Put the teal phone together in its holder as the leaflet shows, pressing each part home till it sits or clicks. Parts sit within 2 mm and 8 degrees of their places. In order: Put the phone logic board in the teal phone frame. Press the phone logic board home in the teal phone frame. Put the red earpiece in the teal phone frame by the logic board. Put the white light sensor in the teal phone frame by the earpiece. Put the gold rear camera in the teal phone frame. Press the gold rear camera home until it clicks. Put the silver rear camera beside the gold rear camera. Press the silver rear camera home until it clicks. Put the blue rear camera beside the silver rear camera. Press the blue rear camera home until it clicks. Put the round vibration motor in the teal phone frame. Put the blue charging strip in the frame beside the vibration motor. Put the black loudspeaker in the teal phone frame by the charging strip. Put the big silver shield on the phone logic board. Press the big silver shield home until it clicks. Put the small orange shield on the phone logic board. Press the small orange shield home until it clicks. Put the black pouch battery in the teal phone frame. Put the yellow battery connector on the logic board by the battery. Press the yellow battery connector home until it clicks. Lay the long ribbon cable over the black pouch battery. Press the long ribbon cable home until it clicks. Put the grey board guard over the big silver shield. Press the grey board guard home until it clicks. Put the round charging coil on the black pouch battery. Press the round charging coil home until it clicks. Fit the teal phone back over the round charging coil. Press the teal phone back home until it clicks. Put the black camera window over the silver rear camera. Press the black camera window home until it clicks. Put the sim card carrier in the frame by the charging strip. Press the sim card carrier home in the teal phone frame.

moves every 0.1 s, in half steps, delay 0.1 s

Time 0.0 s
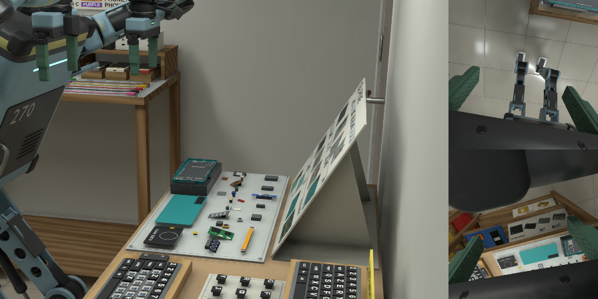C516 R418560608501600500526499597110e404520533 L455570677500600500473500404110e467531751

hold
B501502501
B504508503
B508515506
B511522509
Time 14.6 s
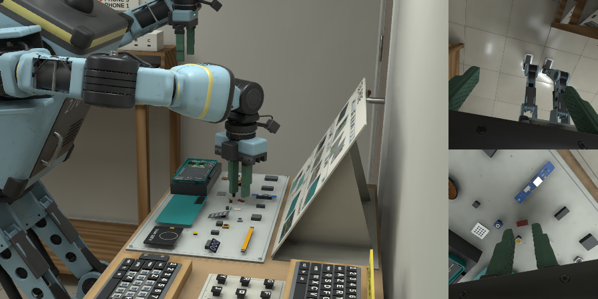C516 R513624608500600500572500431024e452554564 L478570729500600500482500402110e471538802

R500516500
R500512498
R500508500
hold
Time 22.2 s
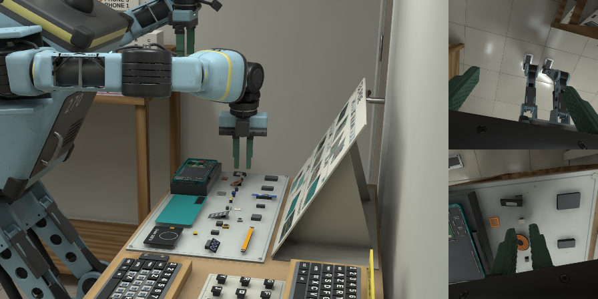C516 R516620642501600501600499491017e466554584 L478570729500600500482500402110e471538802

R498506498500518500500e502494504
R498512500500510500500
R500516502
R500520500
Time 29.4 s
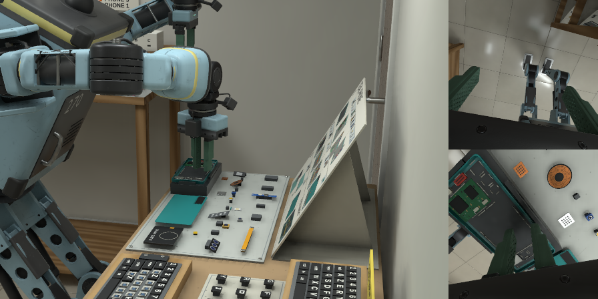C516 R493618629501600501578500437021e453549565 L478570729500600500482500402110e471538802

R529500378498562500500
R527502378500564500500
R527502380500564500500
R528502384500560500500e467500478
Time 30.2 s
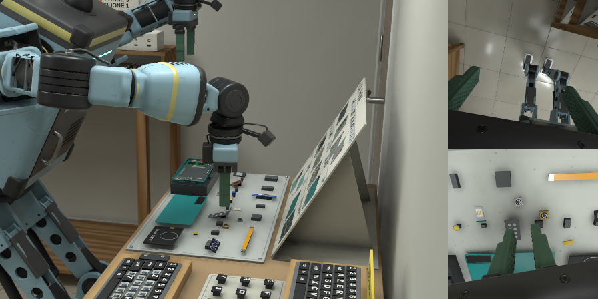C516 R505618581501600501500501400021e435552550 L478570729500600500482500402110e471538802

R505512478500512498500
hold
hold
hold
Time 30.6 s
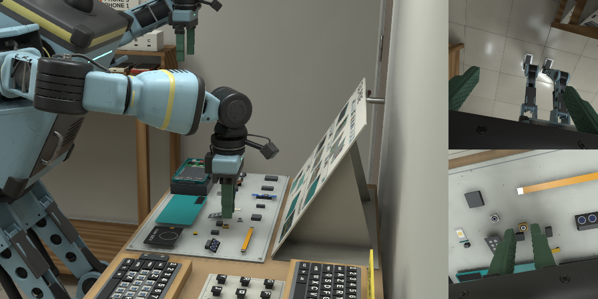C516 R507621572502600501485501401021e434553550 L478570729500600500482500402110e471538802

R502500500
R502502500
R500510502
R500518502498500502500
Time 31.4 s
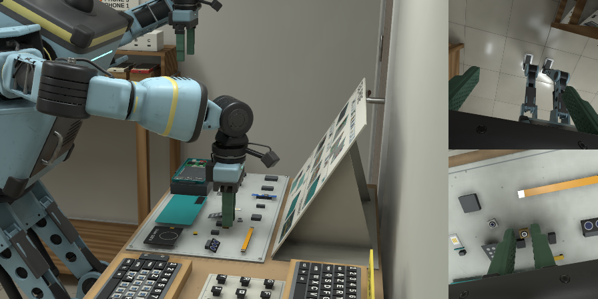C516 R507626573501600500485500401021e435555550 L478570729500600500482500402110e471538802

R500508500
R500504500
hold
R500500500500500500488
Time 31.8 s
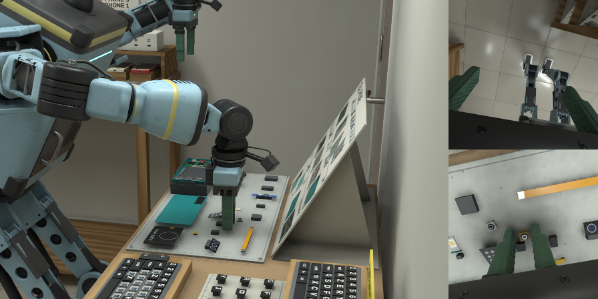C516 R507627573501600500485500401021e435556550 L478570729500600500482500402110e471538802

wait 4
R500500500500500500497
R500500500500500500497
R500500500500500500505
hold
hold
hold
R500490500
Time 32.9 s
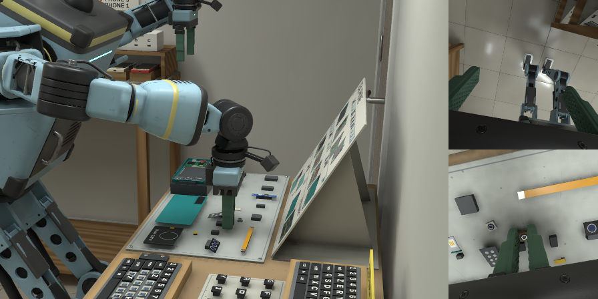C516 R507627573501600500485500401012e435556550 L478570729500600500482500402110e471538802

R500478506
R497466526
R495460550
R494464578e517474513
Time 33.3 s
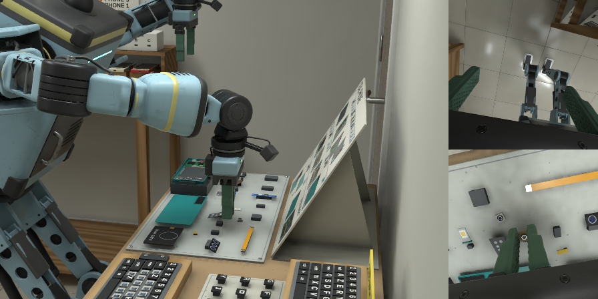C516 R507622577501600500485500401012e435554550 L478570729500600501482501402110e471538802

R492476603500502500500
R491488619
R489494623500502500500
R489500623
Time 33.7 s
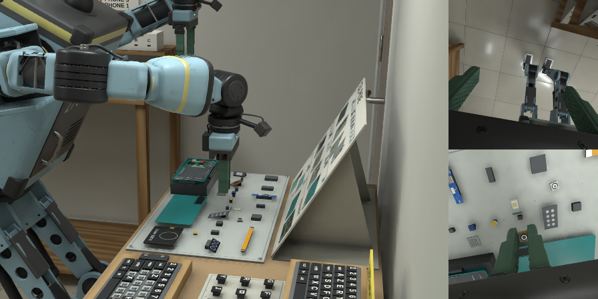C516 R505617596501600500484500401013e441550555 L478570729500600501482501402110e471538802

R491500623502502500500e555488551
R489500623e555486557
R489500623e556492563
R491500619500502500500e556496571
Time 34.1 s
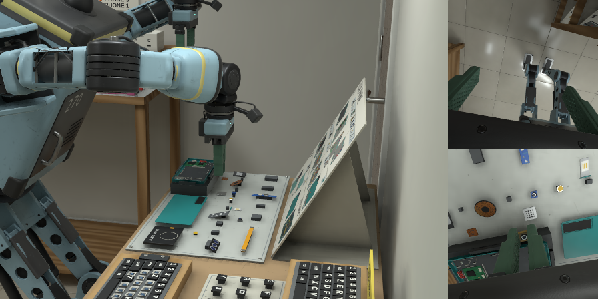C516 R502617623501600500483500402012e453548566 L478570729500600501482501402110e471538802

R490500611e550498571
R491504593e539502562
R494504572e529502550
R497504548502502500500e518498535
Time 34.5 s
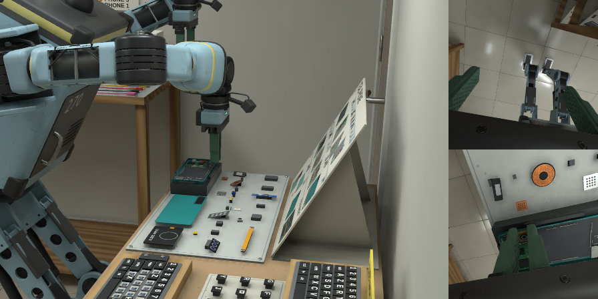C516 R500618647501600499482500402012e464547582 L478570729500600501482501402110e471538802

R497504526e509498520
R499502510e504504508
R500500504
hold
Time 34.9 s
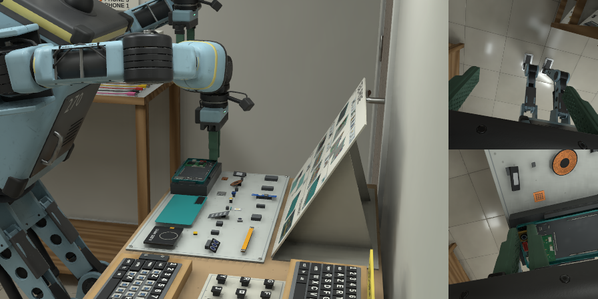C516 R499618655501600500481500402012e467547587 L478570729500600501482501402110e471538802

hold
R500502498
R500506498
R500508500
R500506500
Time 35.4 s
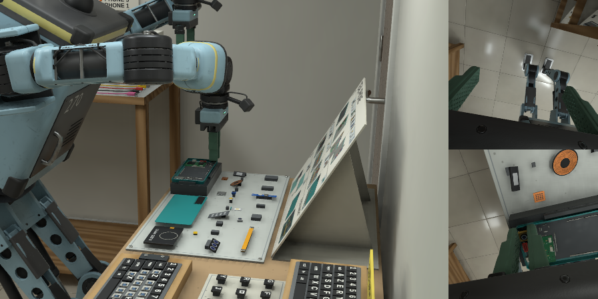C516 R499619655501600500481500402012e467548587 L478570729500600500482500402110e471538802

hold
hold
hold
R500500500500500500510
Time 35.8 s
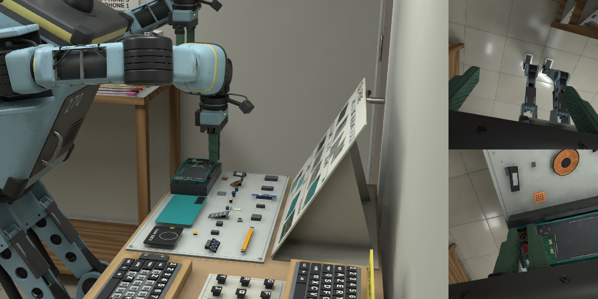C516 R499620655501600500481500402012e467548587 L478570729500600500482500402110e471538802

R500500500500500500505
hold
hold
hold
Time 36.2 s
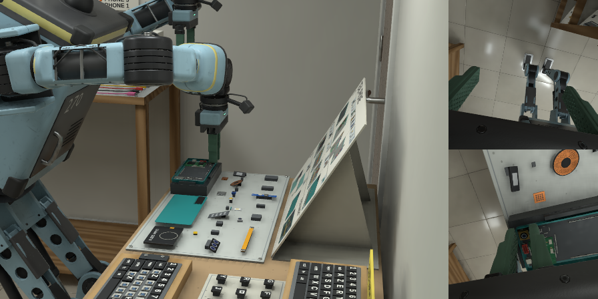C516 R499620655501600500481500402017e467548587 L478570729500600500482500402110e471538802

hold
R500496500
R500494500
R496496498
R490500497
R492500496
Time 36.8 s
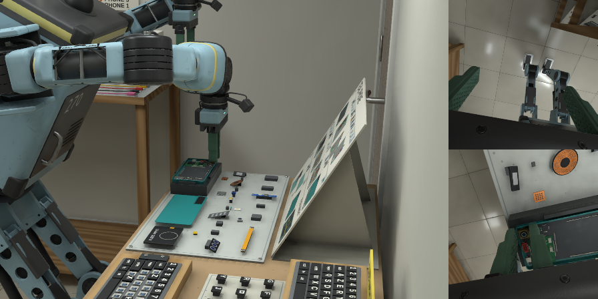C516 R499619655501600500481500402017e467548587 L478570729500600500482500402110e471538802

hold
R500500500
R500502500500500500483
hold
R500500500
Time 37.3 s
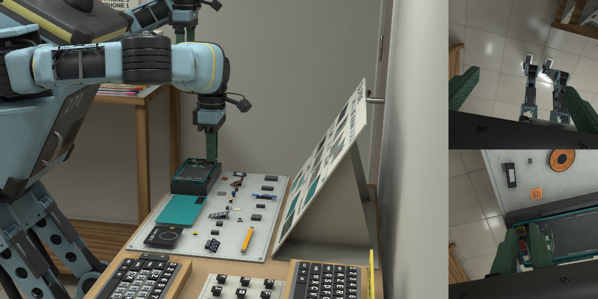C516 R498619654501600500481500402016e466548586 L478570729500600500482500402110e471538802

hold
R500500500
R500506500
R500512500
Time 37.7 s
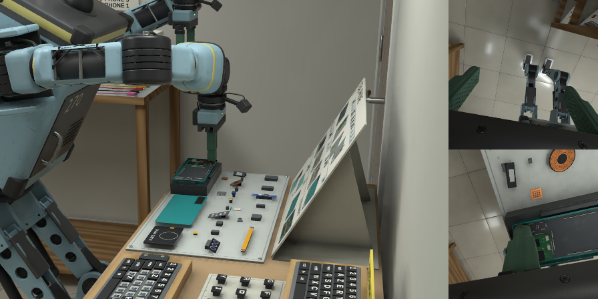C516 R498619654501600500481500402000e466548586 L478570729500600500482500402110e471538802

R500512500
R500514500
hold
hold
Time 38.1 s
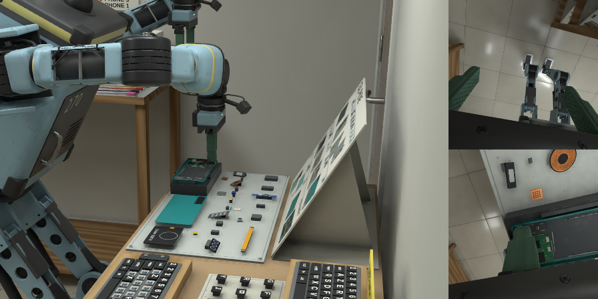C516 R498620654502600500481501402000e466549586 L478570729500600500482500402110e471538802

R500502500
R502492494500498502500
R506488470
R511488443500496500519
R515494417500492500500
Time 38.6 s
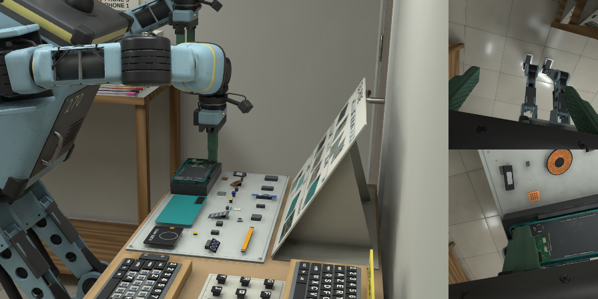C516 R498619653501600500482500402000e465548584 L478570729500600500482500402110e471538802

R521498401500490500500
R522500395500490500500e457498440
R522500395500492500500
R522500395500492500500
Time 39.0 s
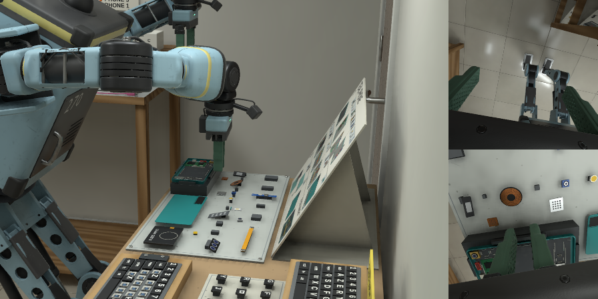C516 R503618631501600500489501401019e457548571 L478570729500600500482500402110e471538802

R520504393498490500500
R520500393498490500500
R520500395500490500500
R520502397500492500500
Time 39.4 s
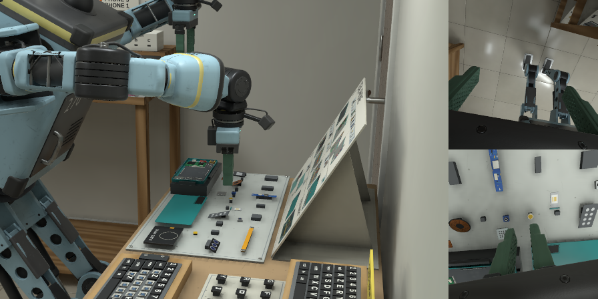C516 R508618607501600500496500400019e448550560 L478570729500600500482500402110e471538802

R521506403500492500500e475504479
R518510421500492500500
R513510439498494498500
R508510464
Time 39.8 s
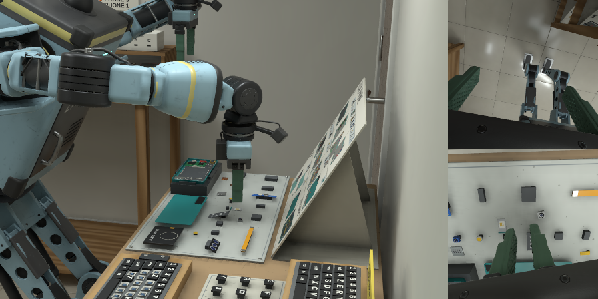C516 R512619586501600501502501400019e443552556 L478570729500600500482500402110e471538802

R503512482
R502508492
hold
hold
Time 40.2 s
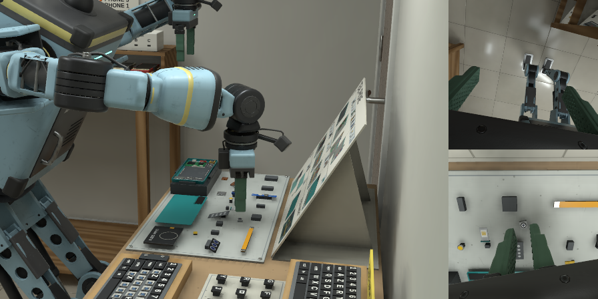C516 R513621581501600500503500400019e442553555 L478570729500600500482500402110e471538802

hold
hold
R500510502
R500518500
R500522500500498502500
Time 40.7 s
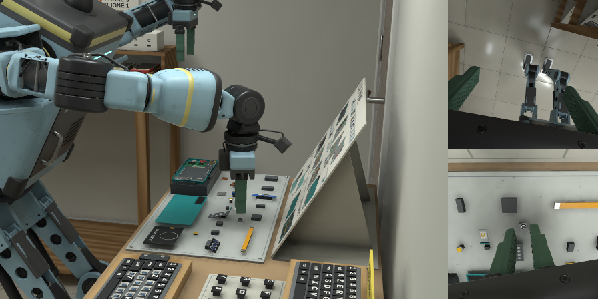C516 R513623581501600500503500400019e442554555 L478570729500600500482500402110e471538802

R500522500
R498518500500500500500
R500512500
R500506500
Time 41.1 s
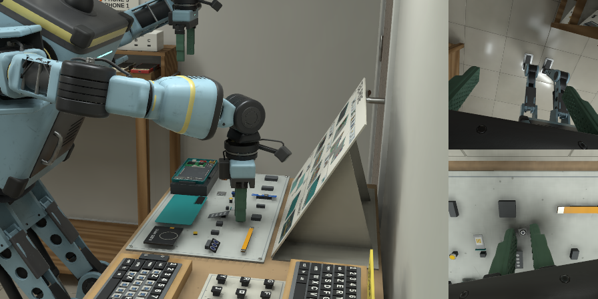C516 R513627581501600500504500400019e442556555 L478570729500600500482500402110e471538802

R500504500
hold
hold
R500500500500500500489
hold
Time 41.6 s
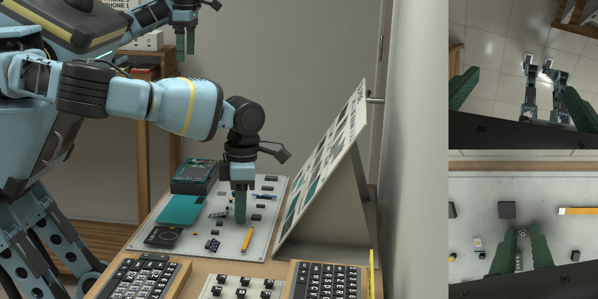C516 R513627581501600500504500400019e443556555 L478570729500600500482500402110e471538802

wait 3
R500500500500500500497
hold
hold
R500490502
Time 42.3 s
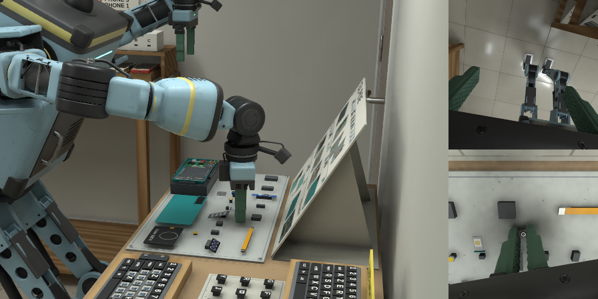C516 R513627581501600500504500400010e443556555 L478570729500600500482500402110e471538802

R498480506
R495468520500502500500
R492462540500504500500
R488466567500506500500
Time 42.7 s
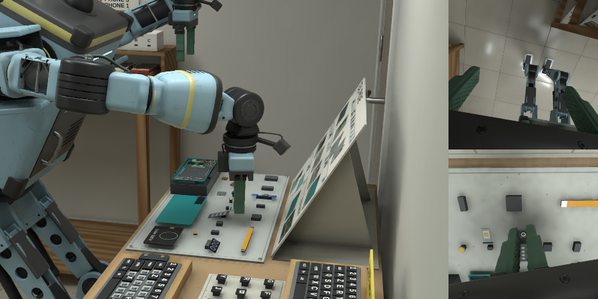C516 R512622584501600500503500400010e442554555 L478570729500600500482500402110e471538802

R481474587500508500500e519478517
R478484601500510500500e525480523
R478492603502510500500e532488528
R478498605502510500500e536492534
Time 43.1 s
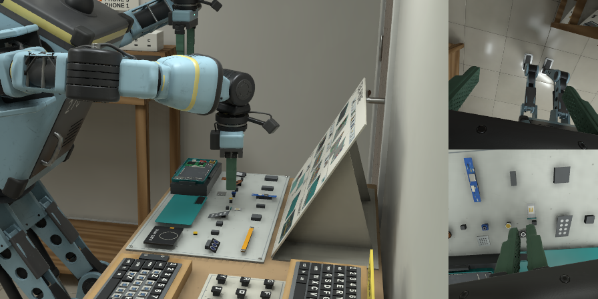C516 R508618604501600500496500400010e446550558 L478570729500600500482500402110e471538802

R478498607500510500500e540488542
R478500605500510502500
R478502605502508500500
R478502601502508500500
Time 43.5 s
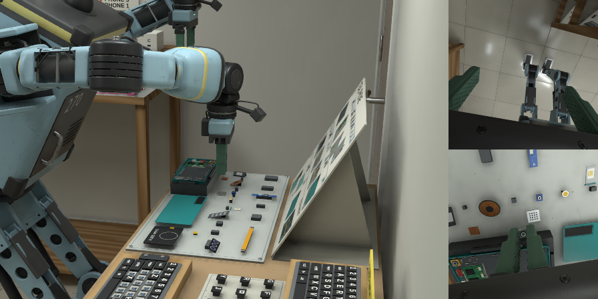C516 R503617627501600500489500401010e454548567 L478570729500600501482501402110e471538802

R479502595500508500500
R482502579500508500500
R487502561500506500500
R492504540500504500500
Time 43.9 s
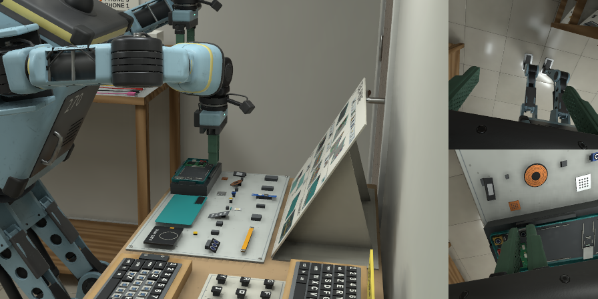C516 R498618646501600500483500402010e463548579 L478570729500600501482501402110e471538802

R495504522502502500500
R497502510e502496506
hold
R500500500
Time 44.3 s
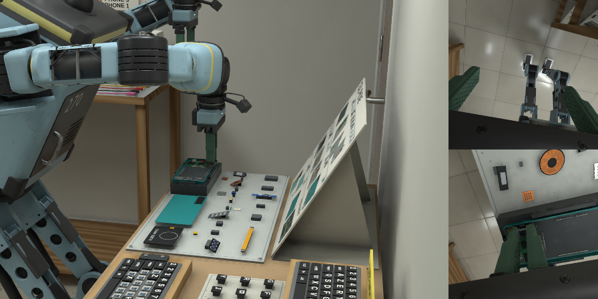C516 R497618651501600500481501402010e465548583 L478570729500600500482501402110e471538802

hold
hold
R500502500
R500506500
R500508500
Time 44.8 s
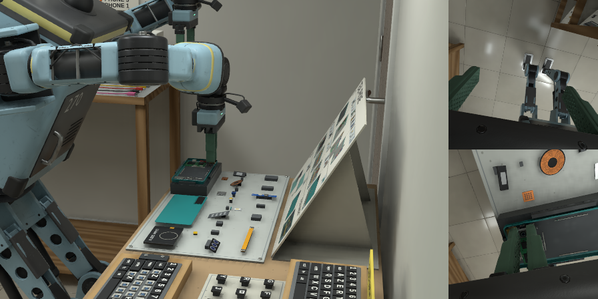C516 R497619651501600501481501402010e465548583 L478570729500600500482500402110e471538802

hold
R500502500
R500502500
hold
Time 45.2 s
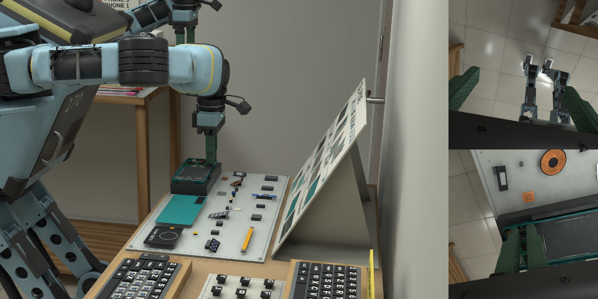C516 R497620651501600501481501402010e465548583 L478570729500600500482500402110e471538802

R500500500500500500506
hold
hold
hold
R500496500
